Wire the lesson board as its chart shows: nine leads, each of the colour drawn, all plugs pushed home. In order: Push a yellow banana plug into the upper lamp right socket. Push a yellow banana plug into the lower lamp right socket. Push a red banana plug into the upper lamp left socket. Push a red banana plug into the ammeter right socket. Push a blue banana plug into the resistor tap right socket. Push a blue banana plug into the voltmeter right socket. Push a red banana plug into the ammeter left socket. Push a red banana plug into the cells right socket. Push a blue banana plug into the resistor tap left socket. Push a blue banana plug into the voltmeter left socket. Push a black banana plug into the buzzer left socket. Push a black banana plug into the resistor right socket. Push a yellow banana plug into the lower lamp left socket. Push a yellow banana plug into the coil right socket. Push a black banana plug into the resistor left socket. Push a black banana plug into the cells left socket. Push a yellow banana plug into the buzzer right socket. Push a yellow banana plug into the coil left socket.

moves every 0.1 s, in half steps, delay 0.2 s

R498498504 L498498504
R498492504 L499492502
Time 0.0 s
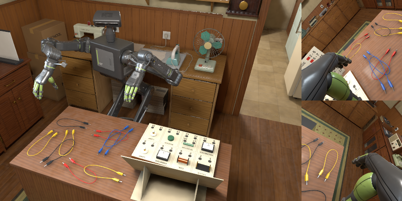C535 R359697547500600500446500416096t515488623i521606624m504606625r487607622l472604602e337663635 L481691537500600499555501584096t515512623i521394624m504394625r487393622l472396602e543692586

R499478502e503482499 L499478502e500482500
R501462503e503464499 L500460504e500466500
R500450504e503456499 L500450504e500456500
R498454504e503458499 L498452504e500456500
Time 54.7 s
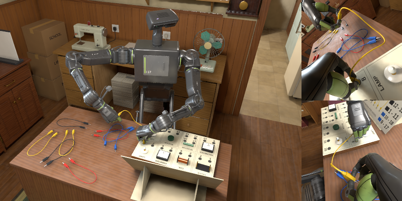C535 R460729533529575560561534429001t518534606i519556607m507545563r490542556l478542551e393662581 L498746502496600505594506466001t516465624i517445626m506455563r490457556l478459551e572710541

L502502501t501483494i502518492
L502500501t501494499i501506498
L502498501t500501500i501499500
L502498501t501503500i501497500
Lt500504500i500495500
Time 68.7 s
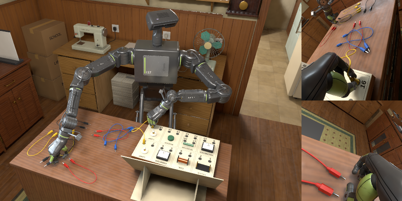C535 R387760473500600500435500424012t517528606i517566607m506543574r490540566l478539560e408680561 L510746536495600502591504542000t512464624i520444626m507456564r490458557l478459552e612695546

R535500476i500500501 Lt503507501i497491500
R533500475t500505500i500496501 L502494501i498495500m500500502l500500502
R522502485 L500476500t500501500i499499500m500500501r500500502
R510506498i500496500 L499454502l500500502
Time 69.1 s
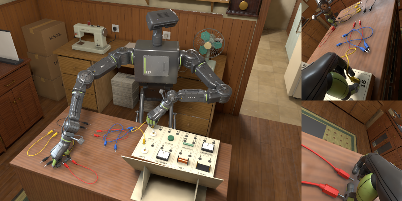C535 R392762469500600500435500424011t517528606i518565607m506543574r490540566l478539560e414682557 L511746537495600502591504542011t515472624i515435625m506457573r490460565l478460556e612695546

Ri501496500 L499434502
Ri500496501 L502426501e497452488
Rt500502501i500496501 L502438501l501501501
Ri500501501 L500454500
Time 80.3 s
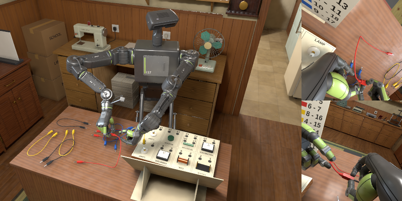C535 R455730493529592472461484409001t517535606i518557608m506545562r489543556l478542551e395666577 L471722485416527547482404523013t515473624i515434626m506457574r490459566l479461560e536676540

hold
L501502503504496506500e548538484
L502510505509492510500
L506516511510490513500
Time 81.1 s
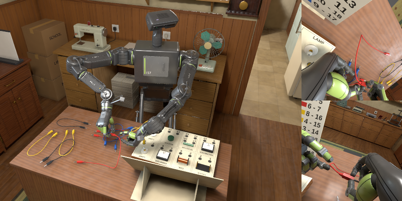C535 R455730493529592472461484409001t517535606i518557608m506545562r489543556l478542551e395667578 L470725486410513541492401514013t515473624i515434626m506457574r490459566l479461560e554693536

L457502523e476484500
L469500515e474488504
L485498509e482492501
hold
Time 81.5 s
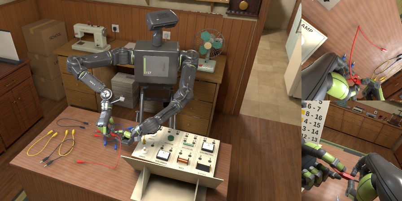C535 R454730494529591472461484409001t517535606i518557608m506545562r489543556l478542551e395666578 L460727491408509538495401511013t515473624i515434626m506457574r490459566l479461560e552692536

hold
Lt500496500i500506500
hold
Lt500496500i500507500
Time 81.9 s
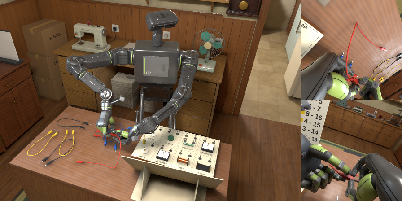C535 R455730493529592472461484409001t517535606i518557608m506545562r489543556l478542551e395667577 L459727491408509538495401511012t515473624i515434626m506457574r490459566l479461560e551692536

Lt500496500i501507500
Lt500496500i501507500
Lt500496500i500502499
Rt500511494i502488492 Li501507498
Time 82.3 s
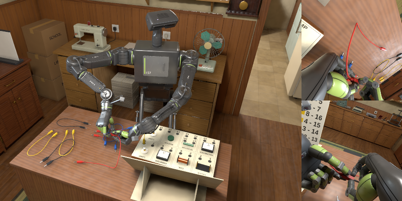C535 R455730493529591472461484409001t517536606i518557608m506545562r489543556l478542551e395667578 L459727491408509538495401511003t515467624i516442627m506457574r490459566l479461560e551692536

Lt501489496i503515494m500500498r500500498l500500498
Lt502480493i504523491m500500497r500500497l501500497
Rt503512493i494492495 Lt502481493i503519492m500500497r500500497
Lt501490497i501509497m500500497r500500497l501499497
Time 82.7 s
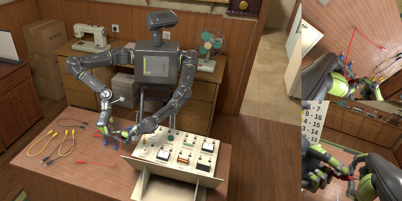C535 R455730493529592472461484409000t515535607i527555607m506545562r489543556l478542551e395667577 L459727491408509538495401511000t515463624i518451624m506456573r490459565l479461558e551692536

Lt502489496i501510496m500500497r500500497
Rt505512494i500490493 Lt500502501i499499501m500500503r500500503l500500503
hold
Lt500499500i500498501m500500504
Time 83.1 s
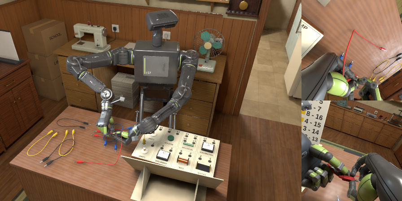C535 R455730494529591472461484409001t514535606i519556608m506545562r489543556l478542551e395667577 L459727491408509537495401511000t515463624i517453624m506456570r490459562l479460555e551692536

Lt501487497i501509497m500500499r499500500
Lt502478493i503517492m500500497r500500497l500500498
Rt506513493 Lt503475490i505522489
Lm500500497r500500497l501500497
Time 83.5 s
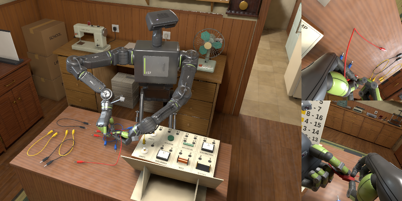C535 R455730494529591472461484409001t514535606i519556608m506545562r489543556l478542551e395667578 L459727491408509537495401511000t515463624i517452625m506456573r490460565l479461559e551692536

Li504521489m500500497
Lt502483493i503514493m500500499
Lt501498498i500497499m500500503r500500502l500500502
Lt500509500i498484501m500500505r500499503
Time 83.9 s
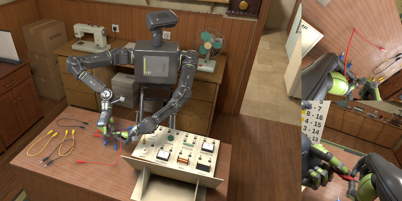C535 R455730494529592472461484409002t515534606i519556607m506545562r489543556l478542551e395667578 L459727491408509537495401511000t515462624i517453624m506456569r490460562l479461556e551692536

Lt500510500i498483501r500499503
L502498505t499510501i498485502r500500502l500500502
Li499493500
Lt500502500i500498500r500501501
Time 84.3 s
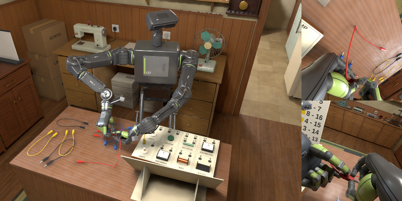C535 R455730494529591472461484409001t518535606i519557608m506545562r489543556l478542551e395667578 L459727491408509538495401511008t515470624i516438625m506456574r490459565l479461558e551692536

hold
Lt500499500
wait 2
L502496505t500495500i500505500
L504496506e505494498
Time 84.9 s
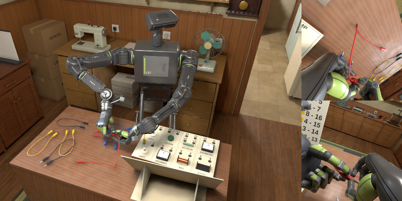C535 R455730493529591472461484409001t518535606i519557608m506545562r489543556l478542551e395667577 L459727491408509538495401511012t515472624i515434625m506456574r490460566l479461559e551692536

Lt500498500i500503500e503492497
L505496504t500494498i500506498m500500499r500500499
Lt500500499i500501500m500501500r499500500
Lt500493498i501507498m500500499r500500499l500500499
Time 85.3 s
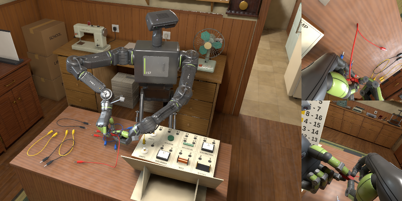C535 R455730493529592472461484409001t518535606i519557608m506545562r489543556l478542551e395667577 L459727492408509538495401511005t515467624i516439625m506456574r490460566l479461559e553691536

Lt501486495i502514495m500500497r500500497l500500497
Lt502479493i503519492m500500497l501500497
Lt502481493m500500497r500500497
Lt502481493m500500497r500500497l501499498
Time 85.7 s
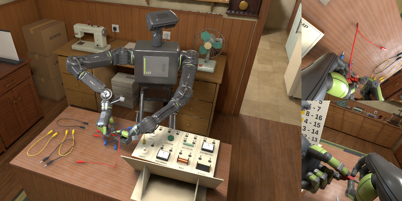C535 R455730493529592472461484409001t518535606i519557608m506545562r489543556l478542551e395667577 L459726492408509538495401511000t515465623i516443624m506456571r490460563l479461557e553691536

Lm500500497l501499498
Lm500500497r500500497l500500498
Lm500500497l500500498
Lm500500497r500499497l500500498
hold
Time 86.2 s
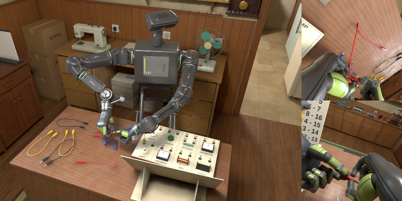C535 R455730493529592472461484409001t518535606i519557608m506545562r489543556l478542551e395667577 L459726492408509538495401511000t515464623i516443624m507456567r490460560l479460554e553691536

Lm500500497l500499498
hold
Lm500499498r500499499
hold
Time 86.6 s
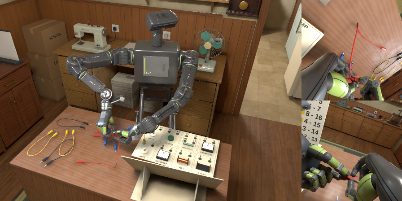C535 R455730493529592472461484409001t518535606i519557608m506545562r489543556l478542551e395667577 L459726492408509538495401511000t515464623i516443624m507456563r490459557l478459551e553691536

Rt501509496i502492495
Rt500503499i500497499 Lr499499499l500499500
Rt500499500i500501500
Rt500496501i499503500
Rt500495501i499505500
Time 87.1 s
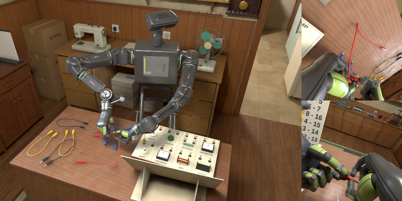C535 R455730493529592472461484409002t518534606i519557608m506545562r489543556l478542551e395667577 L459727492408509538495401511000t515464623i516443624m507455563r490458556l478458551e553691536

Rt500492501i499508500m500499505r500500503l501498503
Rt500496500m500498507r500499504l500499503
Rt500499499m500498507r501498507l500499504
Rm500500506
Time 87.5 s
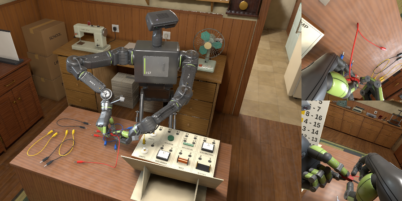C535 R455730493529591472461484409012t518527607i518564608m506544565r489542558l478541553e395667578 L459727492408509538495401511000t515464623i516443624m507455563r490458556l478458551e553691536

Rm500500505r500501503
R498496504r500500502l501498503
R478490515r500500502l501498503
R454486521501498503500l501499503 L506496502
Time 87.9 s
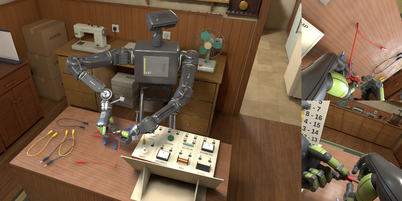C535 R455730494529592472461484409012t518528607i518566608m506543573r490541564l478540556e394667578 L459727492408509538495401511000t515464623i516443624m507455563r490458556l478458551e553691536

R429498504506490507500r500499501 L517492505e520492494
R414514478511482514500 L531488509498502499500e538488488
R411516453515476520500 L524486515494514489500e509476495
R413512440518474523500 L507484523488526477500e466456498
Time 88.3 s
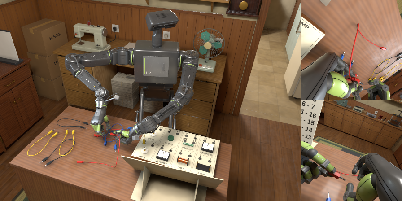C535 R442730495527593476466486407012t518528607i518566608m506543574r490540566l479539559e390665586 L461726492408509538495401511000t515464623i516443624m507455563r490458556l478458551e558690534

R412512436516474522500 L495484526481534472500
R415516439512474523500e529506447 L493484521478536471500
R421532446512474523500e528536451 L494484519474538469500
R430558454510476522500e534554443 L495486517468542469500
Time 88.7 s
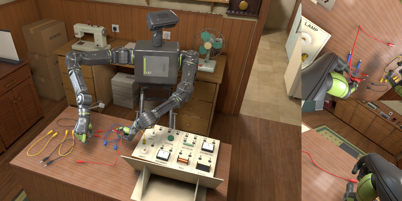C535 R422734481514599492487494401012t518528607i518566608m506543574r490540566l479539559e396661577 L463724497420528553482405524000t515464623i516443624m507455563r490458556l478458551e548680535

R446572463507482518500e536560448 L495486517463544469500
R471568481504490511500e529556464 L496486520462544472500
R493550497500496504500e516538479 L498488521458544475500
R503524503 L498488521457544479500
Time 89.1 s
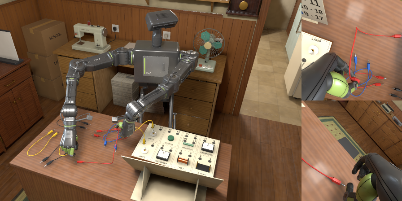C535 R407747472501600500502500400012t518528607i518566608m506543574r490540566l479539559e402673567 L462723500449559563473420553000t515464623i516443624m507455563r490458556l478458551e531672542

R505502504499500502500 L498490519455544483500
R503496503 L498490519455544489500e531488485
L498492519453544493500e537500481
L497494516452544495500e535504485
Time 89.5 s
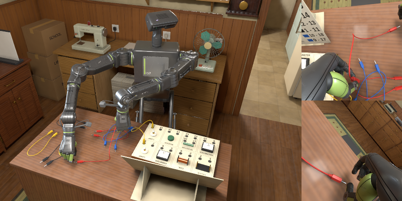C535 R406751471500600500503500400012t518528607i518566608m506543574r490540566l479539559e403674566 L462722503481584550487447584000t515464623i516443624m507455563r490458556l478458551e536666540

L498494519454542495500e530508487
L498492519458540497500e529508489
L500494515461538498500e526510490
L501498513468530499500e517514492
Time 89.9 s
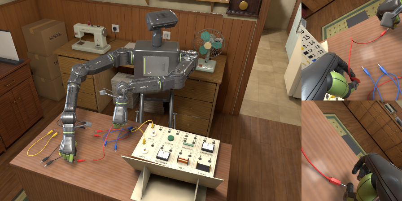C535 R406752471500600500503500400012t518528607i518566608m506543574r490540566l479539559e403674566 L462721506496598521515479597000t515464623i516443624m507455563r490458556l478458551e544667536

L502498510477520497500
L502496505489510500500
hold
L501498503500500500500
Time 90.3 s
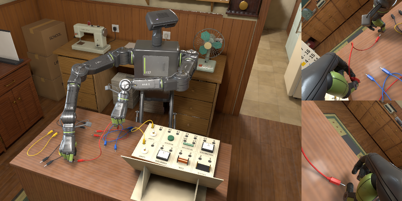C535 R406752471500600500503500400012t518528607i518566608m506543574r490540566l479539559e403674566 L462721507501600500534500594000t515464623i516443624m507455563r490458556l478458551e548668535

hold
hold
R517516512500486500500
R530536517500474500500
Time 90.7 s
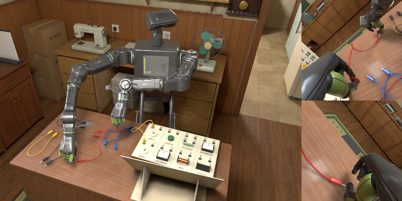C535 R406752471500600500503500400012t518528607i518566608m506543574r490540566l479539559e403674566 L462721507500600500535500594000t515464623i516443624m507455563r490458556l478458551e548668535

R522544514500480500500
R510540507500490500500t500505500i501495500
R507526505
R505512504i500495500 L504498502
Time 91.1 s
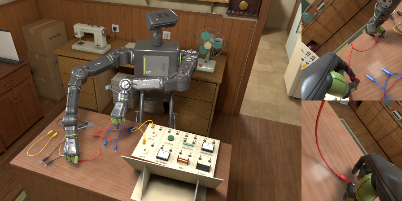C535 R410760474500600500517500401012t518528607i518566608m506543574r490540566l479539559e404681566 L462721507500600500535500594000t515464623i516443624m507455563r490458556l478458551e548668535

Rt500502500i500496501 Lt503481493r500499500
Ri500496501
Rt500502500i501495500
Rt500500499i500498499
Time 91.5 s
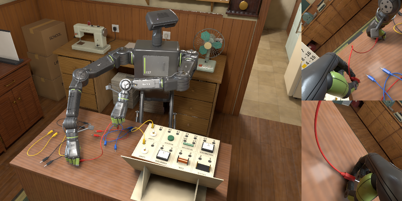C535 R411762473500600500518500402004t518533607i518560608m506543574r490540566l479539559e404682566 L462721507500600500535500594000t515464623i516442624m507455563r490457556l478458551e548668535

Rt501505497i501495497m500500498r500501498l500501498
Rt501510495i501491495m500500497r500500497
Rt501511494i502490495m500500497r500500497l501500497
R502500505t501511495i502490496m500500497r500500497l501500498
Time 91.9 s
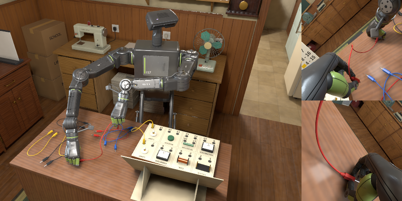C535 R411762473500600500517500402002t518534606i519558606m506543573r490540565l479539558e404682566 L462721507500600500535500594000t515464623i516442624m507455563r490457556l478458551e548668535

R502480505m500500497r500500497l501500498
R502458505m500500497r500500497l500500498
R501438503t501511494i501490495m500500497r500500497l500500498
R503436503
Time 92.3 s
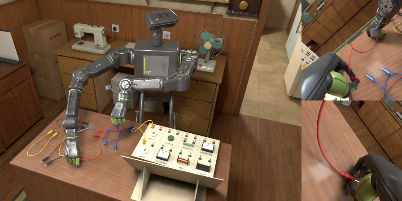C535 R411760474500600500518500402001t518534606i519557607m506543569r490540561l479540555e403680567 L462721507500600500535500594000t515464623i516442624m507455563r490457556l478458551e548668535

R503458503m500500497r500501497l500501498
R504484502
hold
Rm500501498r499501499l500501499
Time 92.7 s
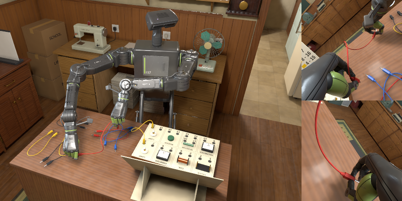C535 R411750474500600500518500402001t518535606i519557607m506543565r491541558l479540553e401675568 L462721507500600500535500594000t515464623i516442624m507455563r490457556l478458551e548668535

hold
R505494504 L506496502
R520476513501504498500m500501499r500502499l500501499 L527498499500504500500
R538452523502508494500 L553498493500508500500
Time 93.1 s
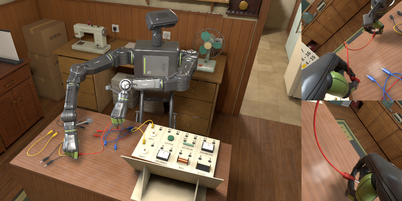C535 R411750474500600500518500402001t518535606i519557607m506544563r490542557l478541552e401675568 L462721507500600500535500594000t515464623i516442624m507455563r490457556l478458551e548668535

R558430536504512491500e484444521 L579498489501512503500
R574422545506516487500e485434529 L593496486501514503500
R585430555506518485500e488448528 L603498484501514503500e604498491
R594448560507520483500e486474527 L606500483502516501500
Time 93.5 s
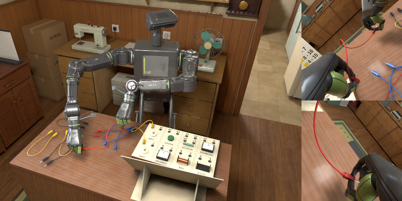C535 R420739480505600502511502401002t518535606i519557607m506545562r490543556l478542551e397664574 L474721505499600500541500591000t515464623i516442624m507455563r490457556l478458551e566668532

R599470563507522483500e489492519 L606504483502516501500
R603488564506524481500 L602510486502516501500
R607498566504524480500 L589520486502514501500
R606500568504524480500 L573532488502512501500
